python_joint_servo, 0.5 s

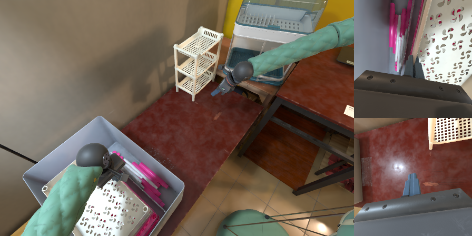R joints 84 42 -111 104 58 -38 51, 809 -106 230, 39 35 -85, 48 -87 -14, 0. L joints 58 76 -78 110 -104 75 56, 639 509 241, 0 -1 -100, -35 94 -1, 2. Torso joints 828. Base. Camera 350 377 904, 51 -27 -82, -51 -86 -3
right.servo_j([1.459, 0.735, -1.938, 1.811, 1.019, -0.668, 0.893])
right.gripper.move(0.000)
left.servo_j([1.013, 1.320, -1.359, 1.922, -1.816, 1.302, 0.976])
left.gripper.move(0.002)
torso.move(0.828)
base.move(0.000, 0.000, 0.000)

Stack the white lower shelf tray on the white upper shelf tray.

left.servo_j([0.989, 1.303, -1.369, 1.903, -1.842, 1.279, 0.982])
left.gripper.move(0.000)
